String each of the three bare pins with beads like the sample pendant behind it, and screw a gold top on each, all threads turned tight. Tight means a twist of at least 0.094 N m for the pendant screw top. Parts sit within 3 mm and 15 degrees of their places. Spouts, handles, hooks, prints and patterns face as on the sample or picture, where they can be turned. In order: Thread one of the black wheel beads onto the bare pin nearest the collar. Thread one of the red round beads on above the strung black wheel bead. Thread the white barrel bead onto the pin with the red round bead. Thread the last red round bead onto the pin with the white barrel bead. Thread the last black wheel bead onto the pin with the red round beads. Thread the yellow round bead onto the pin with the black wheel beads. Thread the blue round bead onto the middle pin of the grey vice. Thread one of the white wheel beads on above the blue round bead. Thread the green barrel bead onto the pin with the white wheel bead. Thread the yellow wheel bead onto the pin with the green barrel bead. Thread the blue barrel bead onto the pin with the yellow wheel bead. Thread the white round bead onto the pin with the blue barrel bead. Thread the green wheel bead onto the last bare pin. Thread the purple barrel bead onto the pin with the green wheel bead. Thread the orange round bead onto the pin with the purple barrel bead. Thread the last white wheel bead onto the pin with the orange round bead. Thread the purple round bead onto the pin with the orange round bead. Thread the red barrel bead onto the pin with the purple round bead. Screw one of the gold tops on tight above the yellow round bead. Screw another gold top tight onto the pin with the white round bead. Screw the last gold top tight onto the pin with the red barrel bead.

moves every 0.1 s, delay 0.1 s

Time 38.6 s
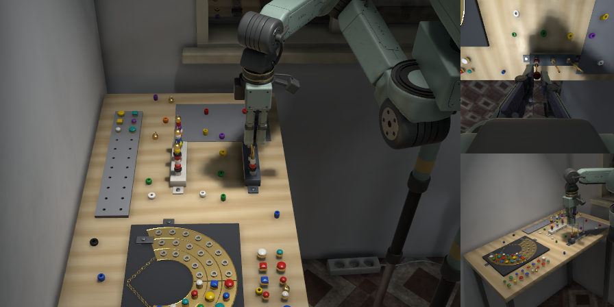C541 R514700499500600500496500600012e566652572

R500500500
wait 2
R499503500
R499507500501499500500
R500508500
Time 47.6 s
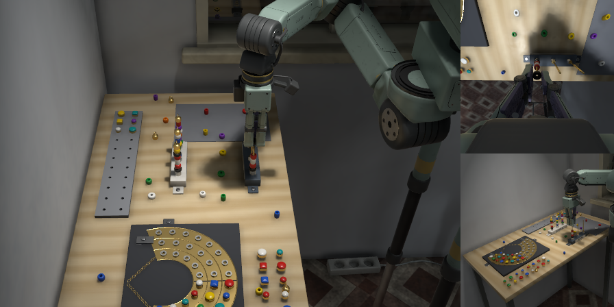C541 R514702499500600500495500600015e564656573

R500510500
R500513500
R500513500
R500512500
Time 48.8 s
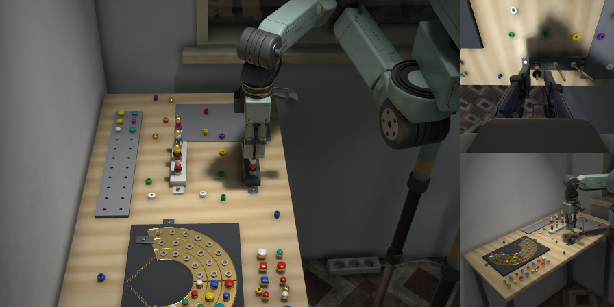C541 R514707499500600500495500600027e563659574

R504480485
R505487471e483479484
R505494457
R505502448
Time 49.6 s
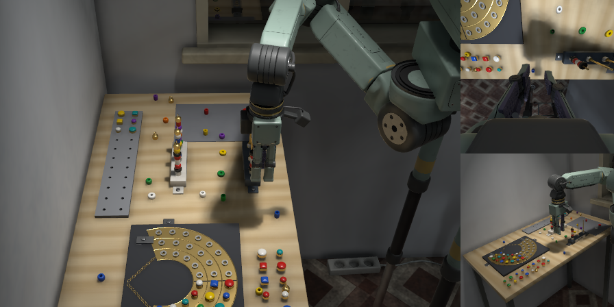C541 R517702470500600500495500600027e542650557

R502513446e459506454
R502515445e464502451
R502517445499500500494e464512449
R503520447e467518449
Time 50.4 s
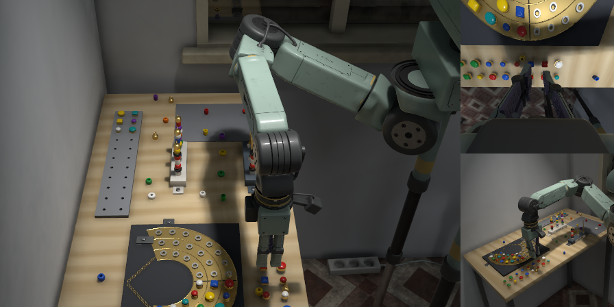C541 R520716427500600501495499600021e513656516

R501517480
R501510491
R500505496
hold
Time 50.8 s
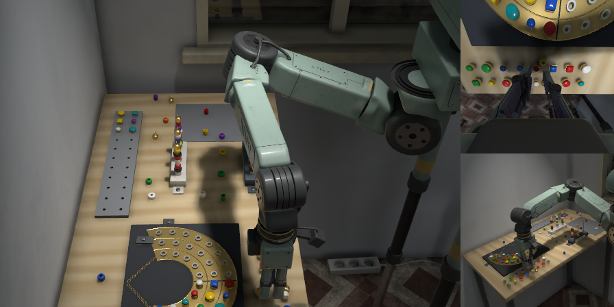C541 R521723417500600500495500600021e510659507

R500501500500500500500
R500500501
hold
hold
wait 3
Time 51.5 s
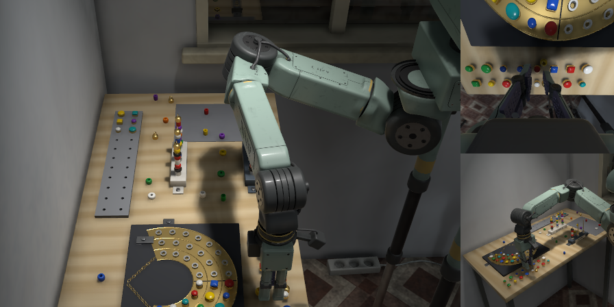C541 R521724417500600500495500600021e510659507

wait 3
R500501499
R500502499
R500503499
R500504499
R500506500
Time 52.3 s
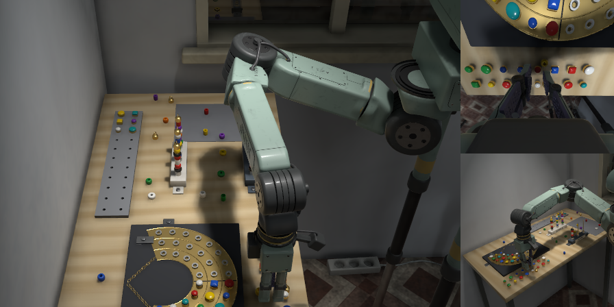C541 R521724416500600500495500600021e510659506

R500508500
R500509500
R501509500
R501506500
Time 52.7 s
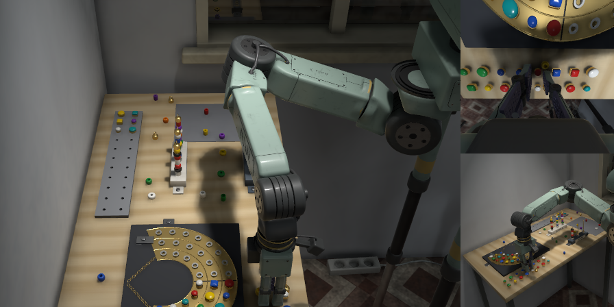C541 R521728416500600500495500600021e509661506

R500504500
hold
hold
hold
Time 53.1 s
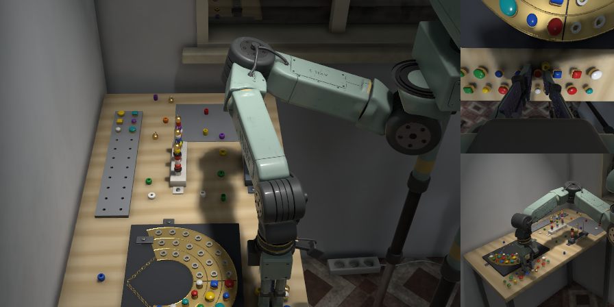C541 R521729416500600500495500600021e509662506

R499500500
R497500500
R495500500
R494500500
R494500500
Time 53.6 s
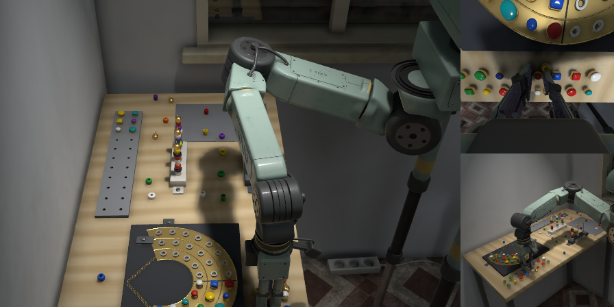C541 R520729416500600500495500600021e509662506

R495500500
R498499500
hold
hold
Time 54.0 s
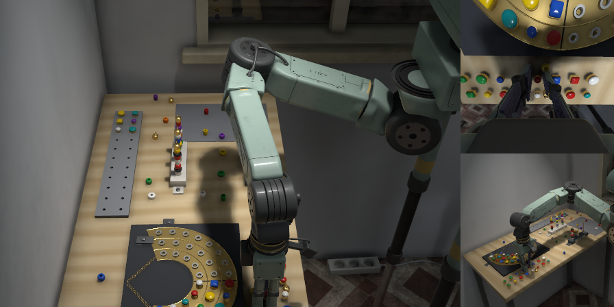C541 R518729416500600500495500600021e509662506

hold
R500493500500498500500
R499486500500496500500
R495483501500494500500
R492485502500492500518
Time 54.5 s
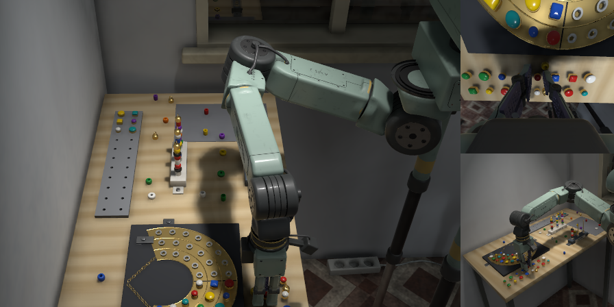C541 R518726416500600500493500600021e510661506

R490492503500492500500
R492500503500494500500
R495504502
R498503501
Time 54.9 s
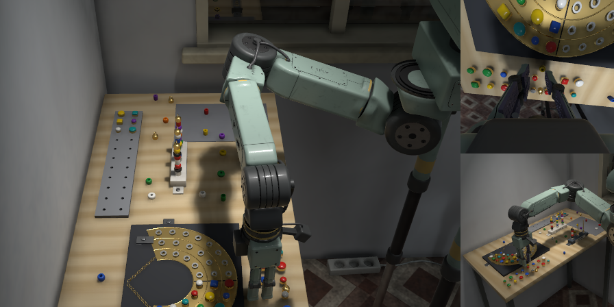C541 R515723417500600500483500598033e510661508

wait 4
R500500500
hold
hold
hold
R500501500500499500500
R499502500500498500500
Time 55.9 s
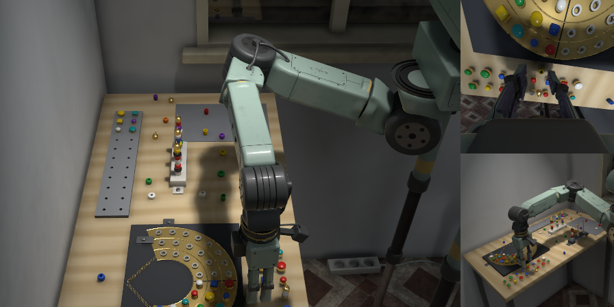C541 R514723418500600500482500598039e510661508

R500503500
R500505500
R500507500
R500509500
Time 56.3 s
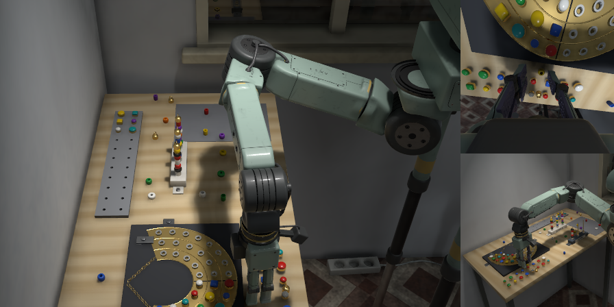C541 R514725418500600500480500598039e510662508

R500509500
R500509500
R500506500
R500503500
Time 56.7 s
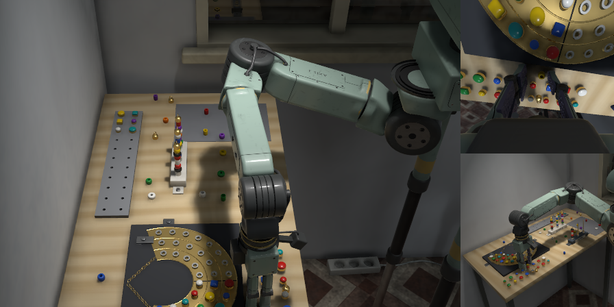C541 R514729418500600500480500598039e509664508

R500501500
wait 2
R500500499500500500497
R500500499500500500494
R500500498
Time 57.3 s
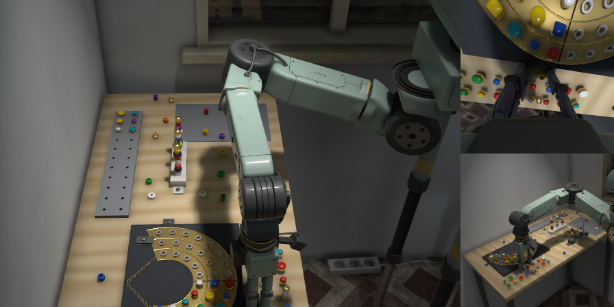C541 R514729418500600500480500598039e509664508

R501500498500500500495
R501500498
R500500498500500500496
R500500498
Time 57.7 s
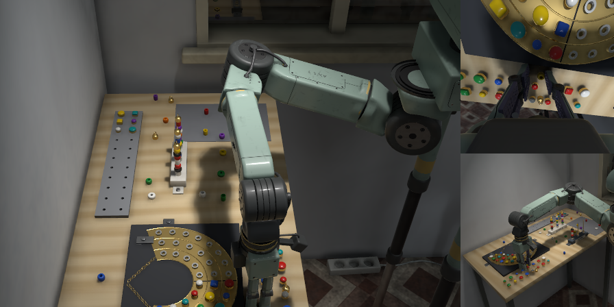C541 R514729417500600500480500598029e509664507

R500500498500500500496
R501500498
R501500498500500500496
R501500498
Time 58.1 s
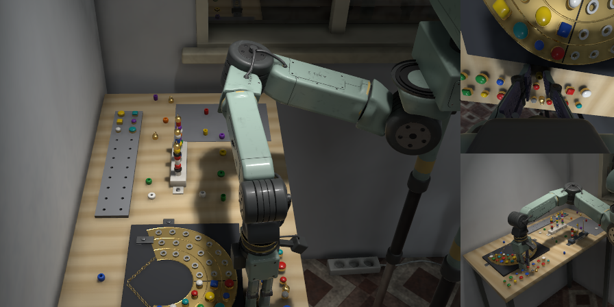C541 R514729416500600500480500598022e509664506

R500500498500500500497
R500500498
R500500498
hold
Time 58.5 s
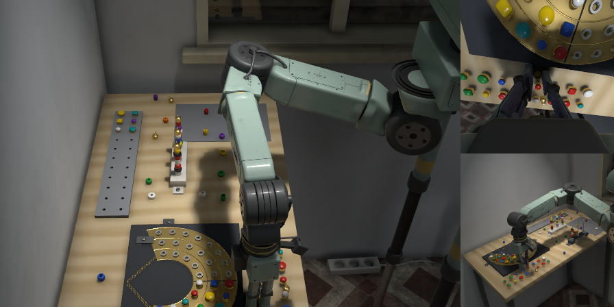C541 R514729415500600500480500598016e509664505

hold
R500500500500500500483
hold
hold
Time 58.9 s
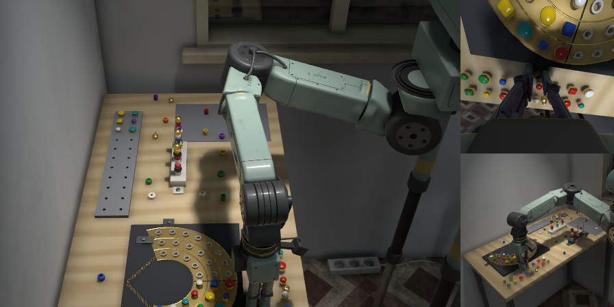C541 R514729415500600500480500598013e509664505

hold
hold
hold
hold
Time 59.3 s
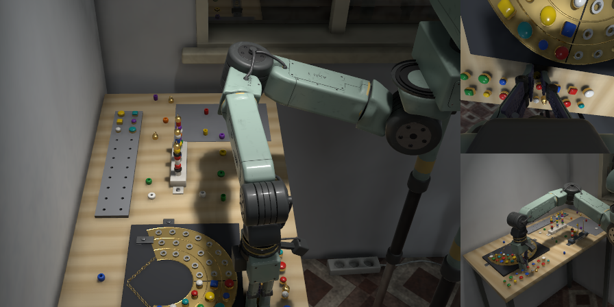C541 R514729415500600500480500598012e509664505

hold
R500492501
R500484502
R500479506500501500500
R501479511
R501479519500502500500
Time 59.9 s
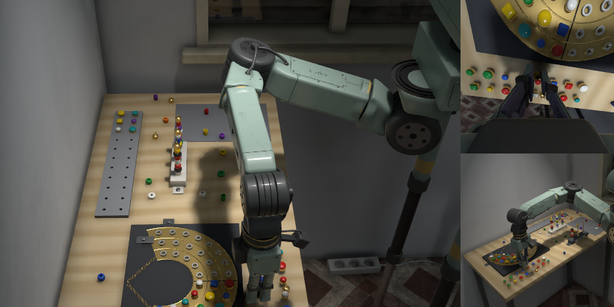C541 R514724416500600500481500598012e509661506

R501479527
R501479538500502500500
R500479548501503500500
R500479554501503499500
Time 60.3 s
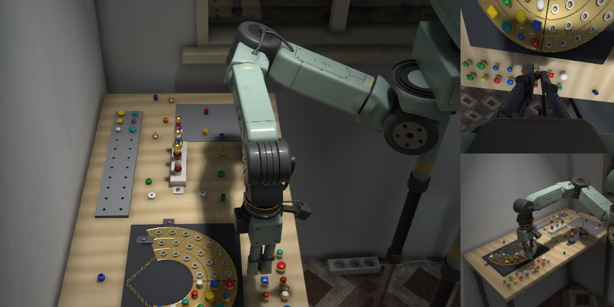C541 R515715427499600499483501599012e513657517

R499479556501503499500
R499479557501503499500
R499479556501503500500
R498480556501503500500
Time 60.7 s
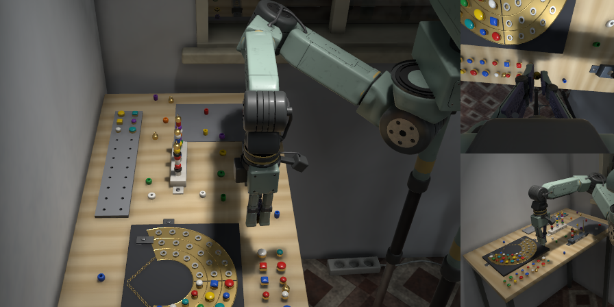C541 R515706449500600500488500599012e523656539

R498483557
R499487560501503499500e541506543
R500491559e550495540
R500495557500503499500e551497537
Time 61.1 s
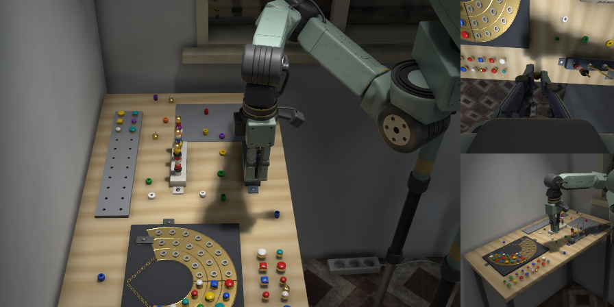C541 R514699473499600500491500600012e538658558

R500500553500503500500e549499531
R500505542e541497521
R501507530501501500500e530497513
R501505517
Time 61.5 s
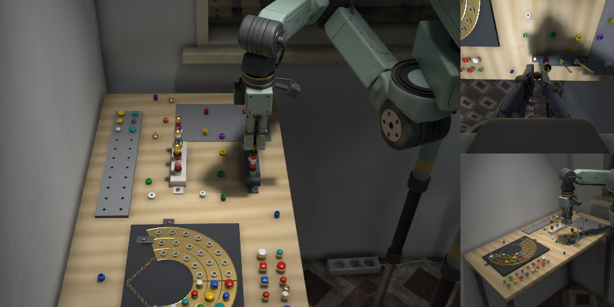C541 R514699494500600499495501600012e558657571

R500503507
hold
hold
R500500500
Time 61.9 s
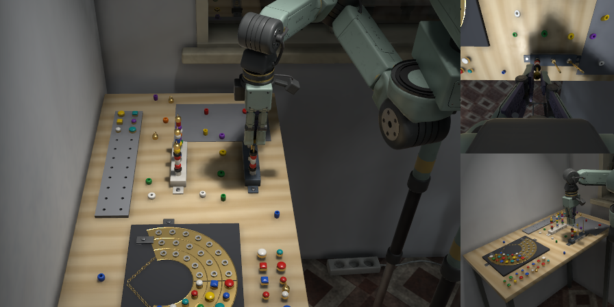C541 R514700499500600500495500600012e563658573

hold
R500501500
R499503500
R499506500
R500507500
R500507500
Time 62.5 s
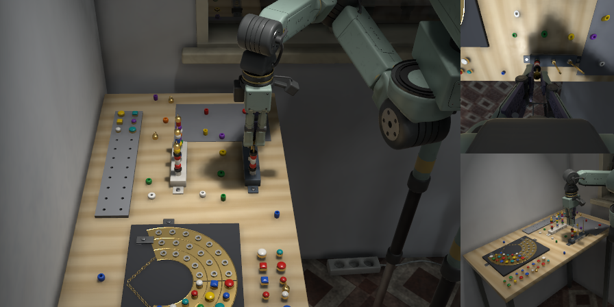C541 R514701499500600500495500600012e562658573

R500508500
R500509500
R500510500
R500509500
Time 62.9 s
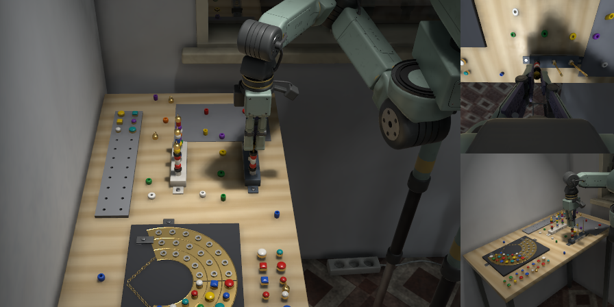C541 R514705499500600500495500600012e562660574

R500505500
hold
hold
R500499500500501500515
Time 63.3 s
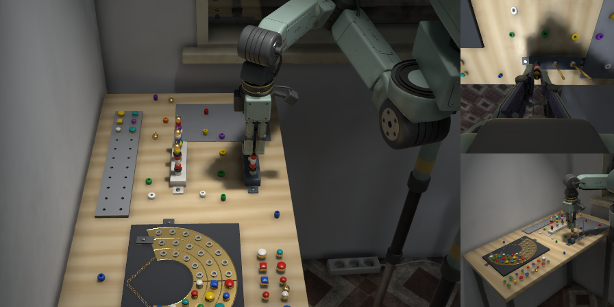C541 R514707499500600500495500600011e562661574

R498498500
R493495498
R485492496
R472490489
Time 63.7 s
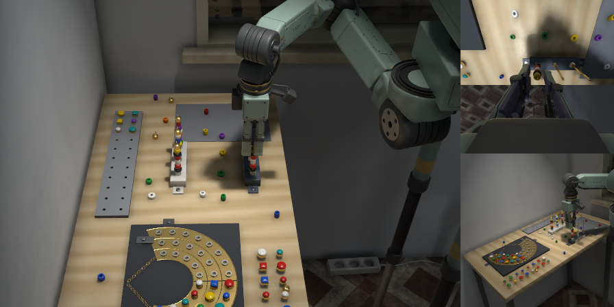C541 R512706498500600500496500600027e562661573

R460490482
R455493474
R455496468
R459500463
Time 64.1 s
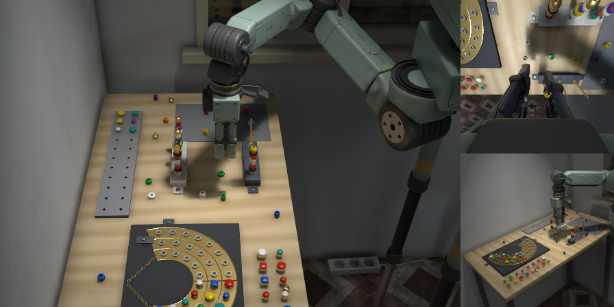C541 R497702490500600500496500600027e548657565

R461503460
R463506458
R464508457
R466510457500501501500
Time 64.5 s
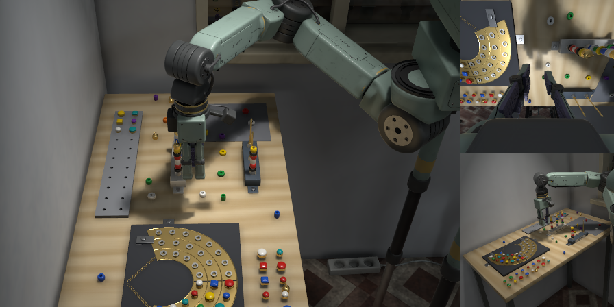C541 R481703474501600500496500600027e532656550

R467512456
R467514457
R467515458
R467516459
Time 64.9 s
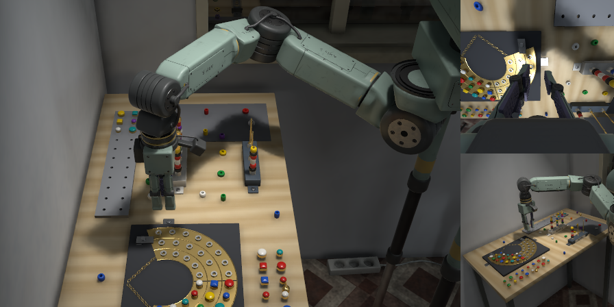C541 R467708456501600501497499600027e519658532

R466517459
R465519460
R465520462
R465520465
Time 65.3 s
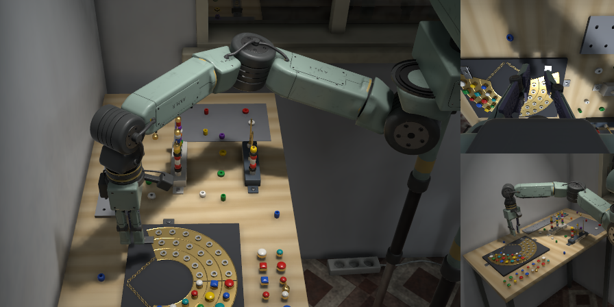C541 R453715440501600500497500600027e510663512

R468519469
R475516477500501501500
R483512485
R490508493
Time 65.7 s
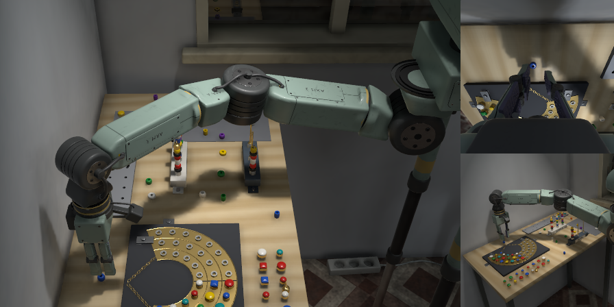C541 R441722428501600500498500600027e507669491

R495504497
R498502499
hold
hold
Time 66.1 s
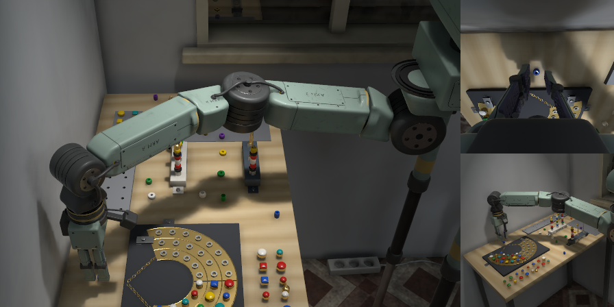C541 R439724427500600500498500600027e507670486

hold
R501505499
R501510498
R501512499
R501511500
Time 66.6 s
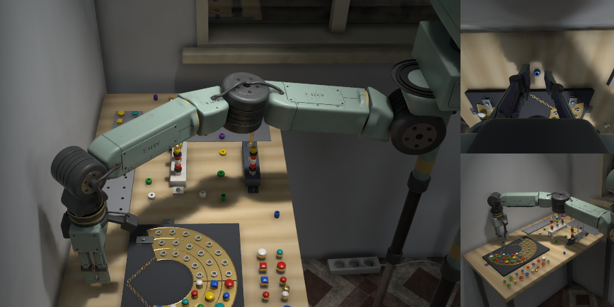C541 R439726427500600500498500600027e507671487

R501507500
R500504500
hold
hold
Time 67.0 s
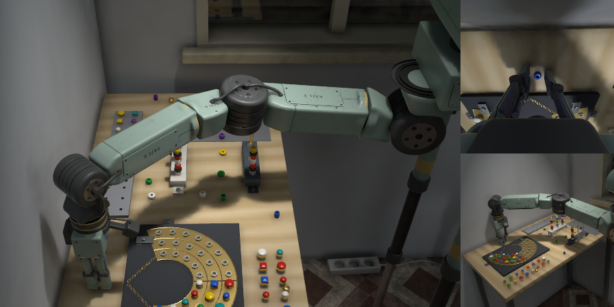C541 R440729426500600500498500600027e506673487

R500500500499499500473
hold
R500500500500500500500
hold
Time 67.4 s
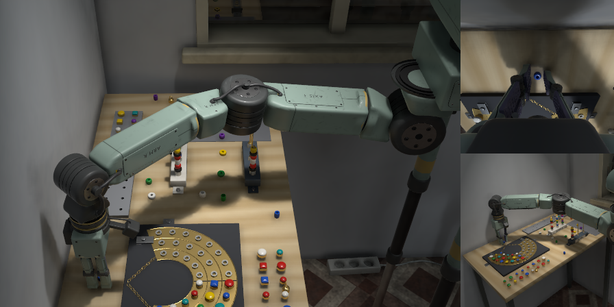C541 R440729426500600499497501600020e506673488

hold
hold
hold
hold
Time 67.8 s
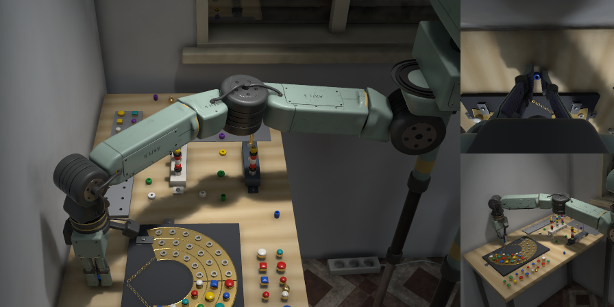C541 R440729426500600500498500600012e506673487

R501492503
R505483507
R514475518
R524472529
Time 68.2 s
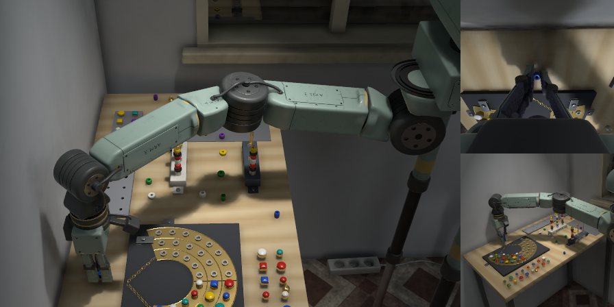C541 R440726428500600500498500600012e507671489

R532473537
R537475539
R539478541
R540480542
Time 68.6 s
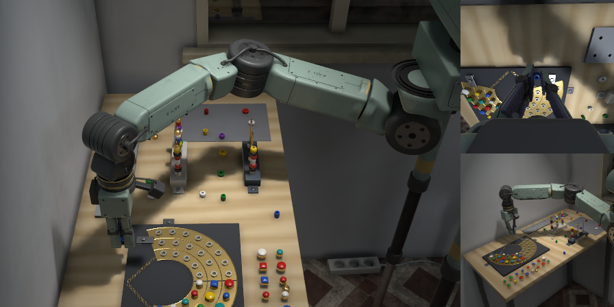C541 R452715441499600500498500600012e510663511

R540482543500499498500e524484551
R540483542
R540485543
R540486543
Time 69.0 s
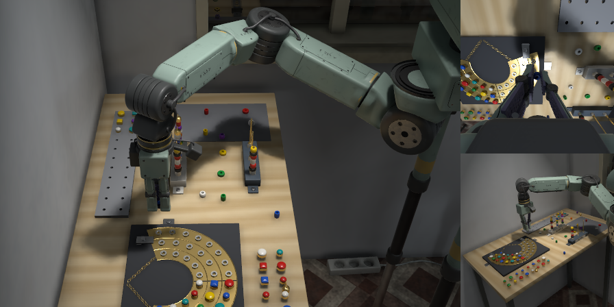C541 R468708458499600499497500600012e519657533

R540488544
R539489544
R539491544
R539493545
